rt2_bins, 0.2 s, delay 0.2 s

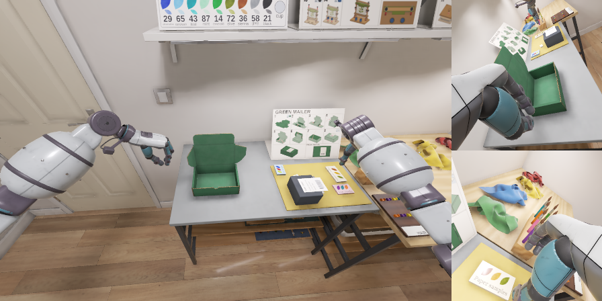R 657 -668 945, 1 -3 -100, 5 -100 3, 77, tips 21 9 153, 30 107 154, 5 106 154. L 651 219 1020, 3 -8 -100, -32 94 -9, 1, tips 20 -45 152, 31 -67 155, 5 -66 155. Base. Camera 148 -6 1525, 74 -6 -67, -8 -100 0

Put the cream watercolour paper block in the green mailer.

0 143 130 103 130 128 128 90 128 128 128 128 128 128 128 128 128 128 128 128 128 128 128 255 128 126 128 128 128 128 129 129 128 128 128 128
